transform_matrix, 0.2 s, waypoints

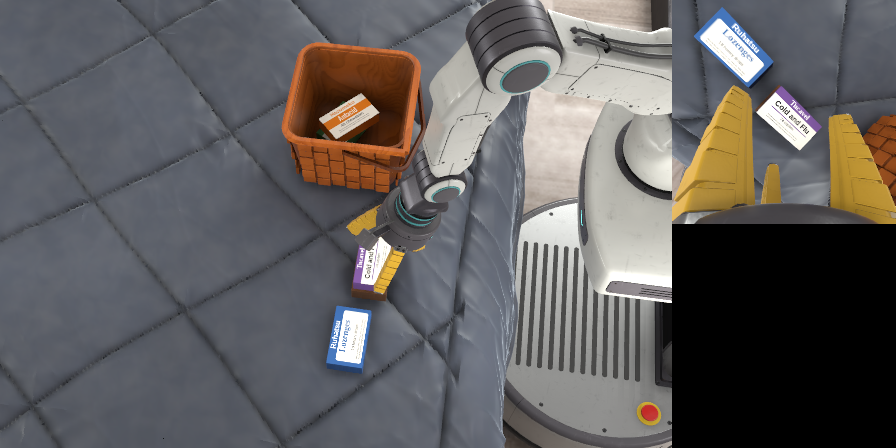R 464 155 726, 30 11 -95, 84 -51 20, 92. Camera 400 736 1994, 10 -44 -89, -99 -16 -4
matrix: 0.459 0.836 0.300 0.464 0.853 -0.509 0.113 0.155 0.247 0.204 -0.947 0.726; gripper: 0.092

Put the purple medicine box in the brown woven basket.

matrix: 0.459 0.836 0.301 0.472 0.852 -0.510 0.117 0.159 0.251 0.203 -0.947 0.703
